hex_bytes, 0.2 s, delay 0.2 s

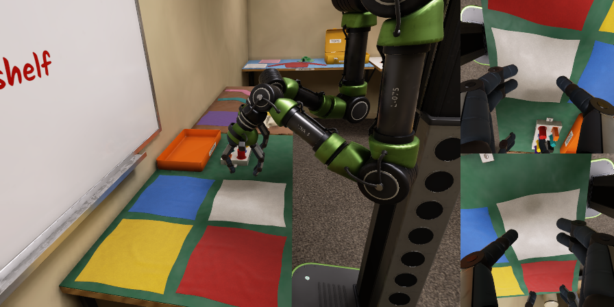R 53 438 911, 0 100 0, 96 0 -26, 55, tips 0 -37 146, 12 35 147, -12 35 147. L 18 440 747, 0 100 0, -99 0 16, 55, tips 0 37 145, 12 -35 147, -12 -36 147. Base. Camera 614, -3 46 89, 100 6 0

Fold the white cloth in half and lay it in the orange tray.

8028008E48008008008F88008008008008008008008008007FD8038E18008008008EF800800800800800800800800800800800800
